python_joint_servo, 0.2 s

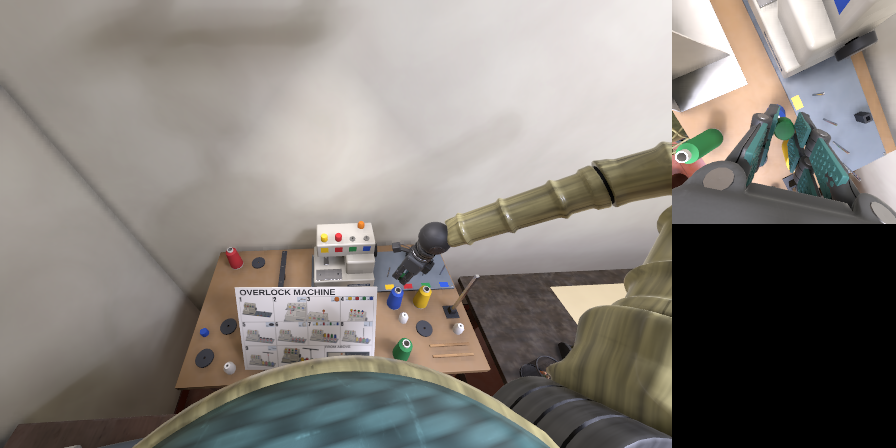R joints 126 60 16 129 67 37 -148, 534 -346 192, 17 13 -98, 62 -79 0, 23. Torso joints 832. Base. Head -13 46. Camera 128 -19 922, 68 -16 -72, -22 -97 0
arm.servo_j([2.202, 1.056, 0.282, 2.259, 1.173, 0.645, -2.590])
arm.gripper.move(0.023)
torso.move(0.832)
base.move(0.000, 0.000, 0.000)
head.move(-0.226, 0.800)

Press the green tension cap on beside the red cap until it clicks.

arm.servo_j([2.254, 1.036, 0.309, 2.202, 1.298, 0.682, -2.529])
arm.gripper.move(0.012)
torso.move(0.831)
